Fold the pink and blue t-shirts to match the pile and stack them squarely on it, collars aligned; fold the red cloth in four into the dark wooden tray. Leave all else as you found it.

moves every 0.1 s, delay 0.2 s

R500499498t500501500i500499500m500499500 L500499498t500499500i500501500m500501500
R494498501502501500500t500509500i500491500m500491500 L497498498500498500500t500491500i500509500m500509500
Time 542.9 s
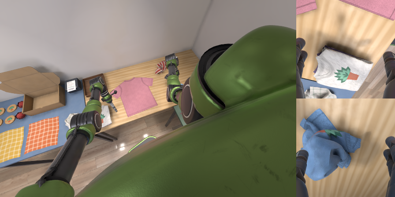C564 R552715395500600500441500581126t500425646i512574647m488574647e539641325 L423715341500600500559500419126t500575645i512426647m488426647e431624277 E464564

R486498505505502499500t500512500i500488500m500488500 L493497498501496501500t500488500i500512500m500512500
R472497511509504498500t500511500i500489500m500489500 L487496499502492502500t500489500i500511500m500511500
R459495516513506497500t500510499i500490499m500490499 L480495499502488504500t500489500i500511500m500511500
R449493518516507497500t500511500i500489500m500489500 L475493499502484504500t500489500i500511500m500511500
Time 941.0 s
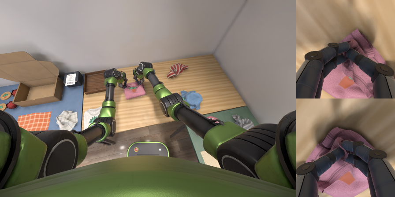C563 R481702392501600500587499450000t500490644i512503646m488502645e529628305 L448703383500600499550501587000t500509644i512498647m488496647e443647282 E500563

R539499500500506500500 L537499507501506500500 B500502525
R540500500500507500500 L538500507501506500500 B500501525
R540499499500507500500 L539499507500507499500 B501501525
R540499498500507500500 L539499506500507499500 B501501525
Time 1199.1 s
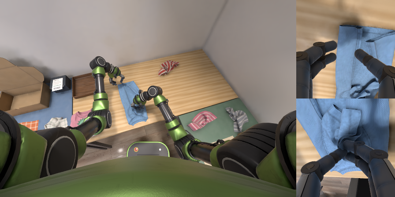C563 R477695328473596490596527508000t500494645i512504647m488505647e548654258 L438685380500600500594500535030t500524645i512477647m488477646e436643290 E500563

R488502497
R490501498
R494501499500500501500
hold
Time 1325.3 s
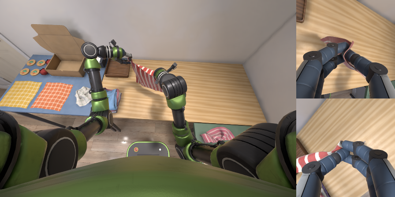C563 R521630350519580556573527437000t500499643i512502646m488499644e550654255 L469630384543580541587451503000t500502645i512497646m488496648e438643290 E500563

R503505502499500501500 L503505502499500501500
R506511506498500501500 L507511506498500502500
R512518512495500503500 L512517513496501503500
R516521517494500503500 L516521518495501505500
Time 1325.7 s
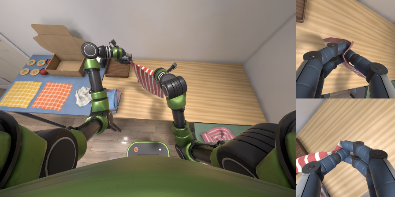C563 R521630350519580556573527437000t500499643i512502646m488499644e550654256 L469630384543580541587451503000t500502645i512497646m488496648e438643290 E500563

R520520523494500504500 L519520524494501505500
R521517528494500504500 L521517528494500505500
R522514531494500504500 L522513531494500504500
R523512533494500504500 L522511532494500504500
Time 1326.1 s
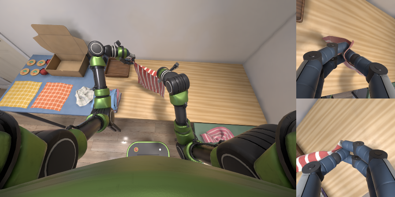C563 R526637355517584552572525436000t500499643i512502646m488499644e551654257 L473637389540584536589455505000t500502645i512497646m488496647e440641294 E500563

R523512533495500504500 L522511533495500504500
R522513532496500503500 L522512532496500503500
R522514531497500502500 L522514531497500502500
R521515531 L521515530
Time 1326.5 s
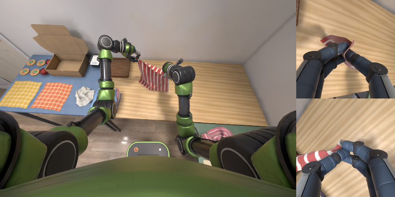C563 R532641365513588546571524434000t500499643i512503646m488499644e551653264 L480641400536588530591460507000t500502645i512497646m488496647e444635303 E500563

R521516530499500501500 L521516530499500501500
R520517529499500501500 L519517529499499501500
R517515525499500501500 L517514525
R514512520 L514512519500500501500
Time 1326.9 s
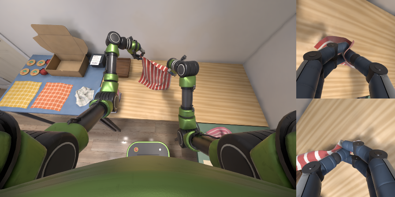C563 R539647376511590543571523433000t500499643i512503646m488499644e552651270 L486646410535590527592462508000t500502645i512497646m488496647e447628310 E500563

R508507511 L508506511500500501500
hold
R501500500
L500499499
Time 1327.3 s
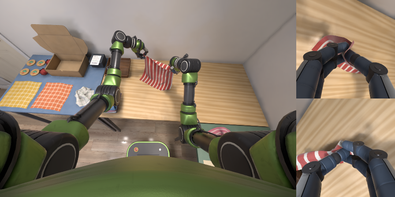C563 R544651383510590542571523433000t500499643i512503646m488499644e553650274 L491651417534590526592463509000t500502645i512497646m488496647e449622315 E500563

hold
hold
hold
hold
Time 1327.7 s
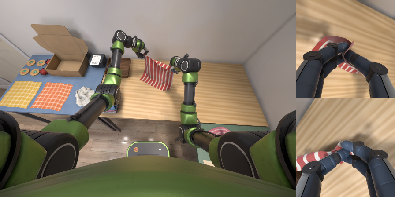C563 R544651383510590542571523433000t500499643i512503646m488499644e553650274 L491651418533590526592463509000t500502645i512497646m488496647e450622316 E500563

hold
R500495500 L500499499
R501491502 L501498500
R501484504501501499500 L501497502
R502480506502501499500 L502496503501500499500
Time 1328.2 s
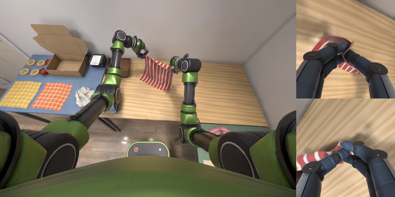C563 R544651384510590542571523433000t500499643i512503646m488499644e553650274 L492651418533590526592463509000t500502645i512497646m488496647e450622316 E500563

R502476507 L502496504
R503476507502500499500 L502496504
R502479505502500498500 L502496503
R502483504 L502497502
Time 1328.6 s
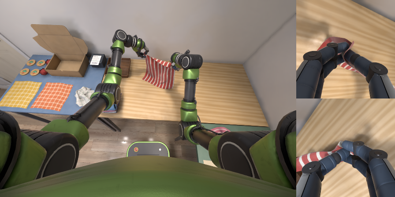C563 R545645386511589543570524433000t500499643i512503646m488499644e553649278 L492650419534590527592462509000t500502645i512497646m488496647e450621317 E500563

R501489502
hold
hold
hold
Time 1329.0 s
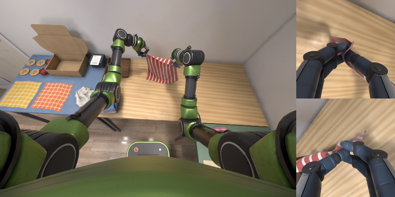C563 R546640387513589544571523433000t500499643i512503646m488499644e553647282 L493650420534590527592462509000t500502645i512497646m488496647e450620318 E500563

hold
hold
hold
hold
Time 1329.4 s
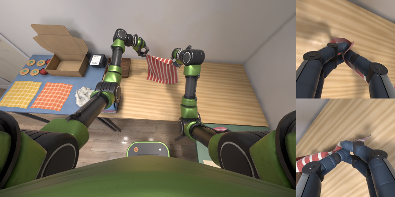C563 R546640387513589545571523433000t500499643i512503646m488499644e553647282 L493650420534590527592462509000t500502645i512497646m488496647e450620318 E500563

hold
hold
hold
hold
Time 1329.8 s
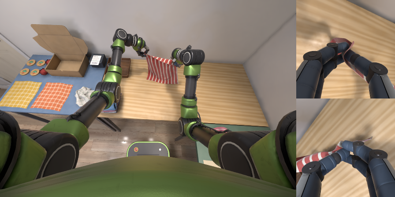C563 R546640387513589545571523433000t500499643i512503646m488499644e553647282 L493650420534590527592462509000t500502645i512497646m488496647e450620318 E500563

hold
R499497501501500501500 L498493497501498499500
R499495503501500502500 L495487495501495499500
R498493507502500503500 L491479493502490499500
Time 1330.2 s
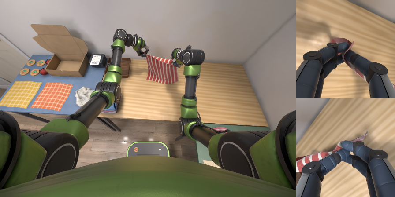C563 R546640387513589545571523433000t500499643i512503646m488499644e553647282 L493650420534590527592462509000t500502645i512497646m488496647e450620318 E500563

R498491510502499504500 L488473491503487499500
R498491513503499505500 L486470490503484499500
R497490515503499506500 L486471489503484498500
R497490517503499506500 L486475489503483498500
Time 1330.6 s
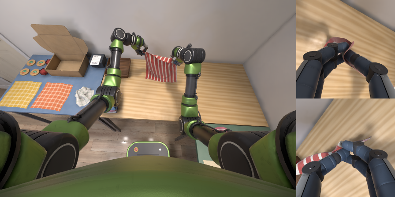C563 R545638390510588546570527434000t500499643i512503646m488499644e553646284 L490643418532589533590461518000t500502645i512497646m488496647e450624315 E500563

R496490518503499506500 L486478490503483498500
R496491519503499506500 L485482490502483498500
R495490520502499507500 L485485491502482498500
R494491521501499507500 L485487491501482499500
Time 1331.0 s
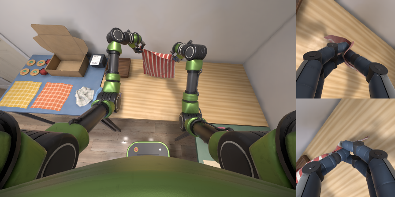C563 R544635396503587549569533436000t500499643i512503646m488499644e554645288 L485636416527587541585458533000t500502645i512497646m488496647e449629309 E500563

R493491523501499507500 L486489491501481499500
R492492524501500507500 L486491491500481499500
R492492525501500507500 L486492492500481499500
R492493522500500506500 L488494493500483499500
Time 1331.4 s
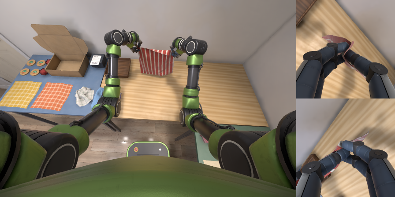C563 R542632403496587550567539437000t500499643i512503646m488499644e555642293 L480632413520586547576456549000t500502645i512497646m488496647e449634304 E500563

R493494518500499505500 L490496494501486500500
R495496511 L494498496
hold
hold
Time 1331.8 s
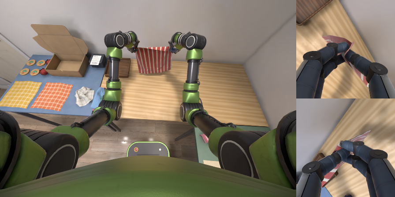C563 R539630411490586550564544437000t500499642i512503646m488499644e555638299 L476630411512586550565456561000t500502645i512497646m488497647e450636301 E500563

L499499498500499500500
hold
hold
L500499499
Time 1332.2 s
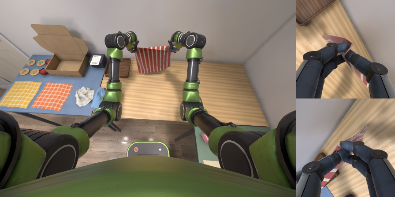C563 R539630411489586550564544437000t500499642i512503646m488499644e555637300 L476630411510586550564456563000t500502645i512497646m488497647e450637300 E500563

hold
hold
hold
hold
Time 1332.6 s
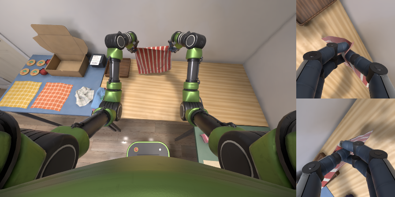C563 R539630411489586550564544437000t500499642i512503646m488499644e555637300 L476630411510586550564456563000t500502645i512497646m488497647e450637300 E500563

hold
hold
hold
hold
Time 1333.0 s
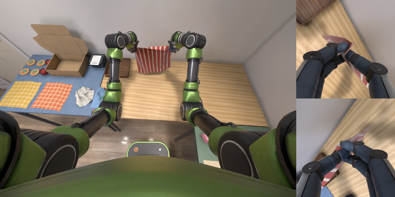C563 R539630411489586550564544437000t500499642i512503646m488499644e555637300 L476630411510586550564456563000t500502645i512497646m488497647e450637300 E500563

R500505494 L500504494
R500512489501500500500 L500509489501500500500
R500521481502501500500 L500517480502500500500
R501526474503501501500 L500521473
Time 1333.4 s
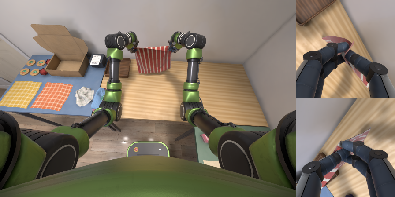C563 R539631411489586550564544437000t500499642i512503646m488499644e555637300 L476631411510586550564456563000t500502645i512497646m488497647e450637299 E500563

R500528468 L500523466
R500526464500500500500 L500522463500500500500
R500524461498500500500 L500520460498500500500
R500521460496500500500 L499518458496500500500
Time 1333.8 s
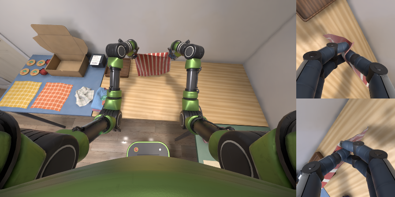C563 R539639403489585552563546438000t500499642i512503646m488499644e555643290 L476637403510585552564454562000t500502645i512497646m488497647e450642291 E500563

R500520459495500500500 L499518457496500500500
R500520459495500500500 L499518456495500500500
R499520459496500500500 L500519457496500500500
R499521460496500500500 L500520458496500500500
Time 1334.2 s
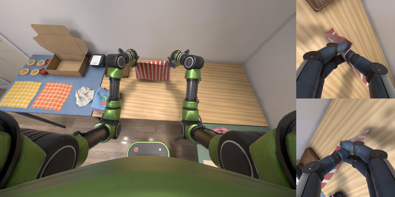C563 R539646391489587549564544436000t500499642i512503646m488499644e555649279 L476643390511587549564456563000t500502645i512497646m488497647e449648280 E500563

R499522461496500500500 L500522459496500500500
R500524462496500500500 L500524460496500500500
R500525463496500500500 L499526461495500500500
R500525464496500500500 L499527462495500500500
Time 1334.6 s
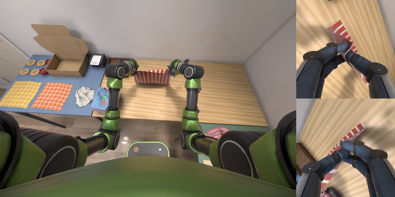C563 R539653378489589545564541435000t500499642i512503646m488499644e555652267 L476650376511589545564459565000t500502645i512497646m488497647e448652268 E500563

R500526466495500500500 L499528463495500500500
R499527467495500500500 L500529465495500500500
R499529469494500500500 L500530467495500500500
R499530470494500500500 L500532468494500500500
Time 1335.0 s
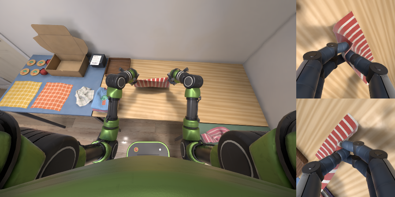C563 R539662367489591541564538433000t500499642i512503646m488499644e555654255 L476659365511591541564463567000t500502645i512497646m488497647e446654256 E500563

R500531471494500500500 L500533469494500500500
R500532472494500500500 L500534470494500500500
R500529477495500500500 L500530475495500500500
R500523482496500500500 L499524480496500500500
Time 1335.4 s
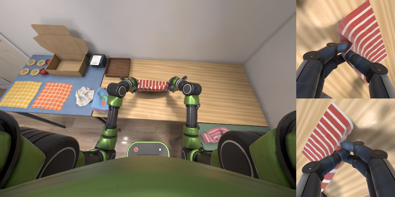C563 R539672358489593535564533431000t500499642i512503646m488499644e554655246 L476670355511593535564467569000t500502645i512497646m488497647e444655245 E500563

R500514489 L499515488
hold
hold
hold
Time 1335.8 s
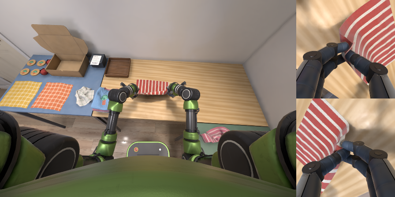C563 R539679352489594531564530429000t500499642i512503646m488499644e554655240 L476677349511594531564470570000t500502645i512497646m488497647e442655238 E500563

hold
hold
R500498501498500500500 L500498504498500500500
R500498504497500500500 L500497509497500500500
R500497508494501500500 L500496517494499500500
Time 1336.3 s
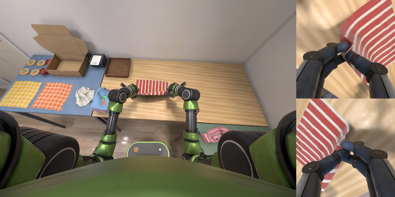C563 R539679352489595531564530429000t500499642i512503646m488499644e554655239 L476678348511595531564470571000t500502645i512497646m488497647e442654238 E500563

R500498512492501501500 L500495523493499500500
R500497514491501501500 L500495527491499500500
R500498516491501501500 L500496529491500500500
R500498516492501500500 L500497529492500500500
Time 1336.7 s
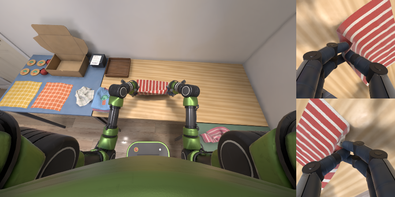C563 R539679355489596525563526427000t500499642i512503646m488499644e554655244 L476677354511596525564474573000t500502645i512497646m488497647e444655245 E500563

R500499517493501500500 L500499528493500500500
R500500518493501500500 L499500528494500500500
R499502519494501500500 L499502529495500500500
R499504520494501500500 L500503529495500500500
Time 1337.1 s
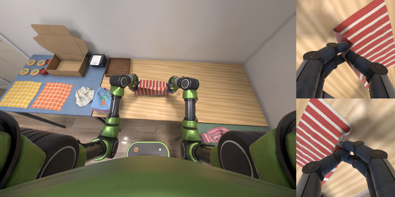C563 R539679360489598516562519424000t500499642i512503646m488499644e554654254 L476676363511598516564481575000t500502645i512497646m488497647e446654259 E500563

R499505520494501500500 L500505528496500500500
R500506520495501500500 L500506527496500500500
R500506520496501500500 L500507526497500500500
R500508520497501499500 L500509525497500501500
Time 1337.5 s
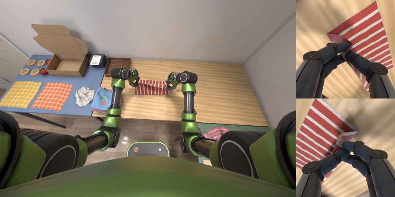C563 R538680366489599509562514422000t500499642i512503646m488499644e555653264 L476678372511599510564485576000t500502645i512497646m488497647e447651270 E500563

R499510520497501499500 L500512524
R499513520497501499500 L500515524
R500515520 L500517523499499501500
R500516519498501499500 L500519521499499501500
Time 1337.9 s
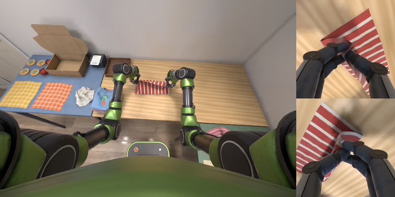C563 R538683373490599505561510421000t500499642i512503646m488499644e554651271 L476681381510599507564488576000t500502645i512497646m488497647e448648279 E500563

R500517518498501499500 L501519520
R500518516498501499500 L501521518499500501500
R500518515498501499500 L501521517500500501500
R500519514499501499500 L500523515501500501500
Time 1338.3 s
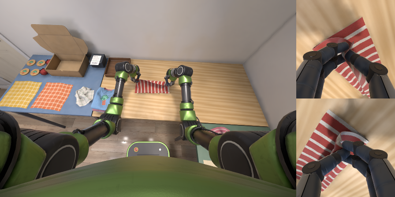C563 R538689379491600502560507420000t500499642i512503646m488499644e554649278 L476688388509599505563490577000t500502645i512497646m488497647e449646285 E500563

R500520513499501499500 L500523513502500501500
R500518510 L500520510
R500514508500501499500 L500516508
R499509504
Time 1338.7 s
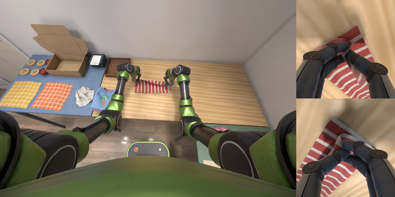C563 R538695384492600500559505420000t500499642i512503646m488499644e554647282 L476695393508600506564491576000t500502645i512497646m488497647e450643290 E500563

L500505501
hold
R500499499
hold
